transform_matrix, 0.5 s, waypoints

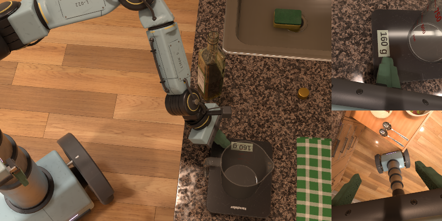R 422 3 422, 0 0 -100, 0 -100 0, 110. L 498 537 35, 50 30 -81, 50 -86 -1, 0. Camera 860 122 1314, -38 24 -89, 61 79 -5
right matrix: 1.000 0.001 0.000 0.422 0.001 -1.000 0.001 0.003 0.000 -0.001 -1.000 0.422; gripper: 0.110
left matrix: 0.704 0.503 0.502 0.498 0.403 -0.864 0.302 0.537 0.585 -0.011 -0.811 0.035; gripper: 0.000

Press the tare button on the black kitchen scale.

right matrix: 1.000 0.001 0.000 0.421 0.001 -1.000 0.001 0.002 0.000 -0.001 -1.000 0.422
left matrix: 0.705 0.502 0.501 0.496 0.402 -0.865 0.301 0.536 0.584 -0.011 -0.811 0.041; gripper: 0.015
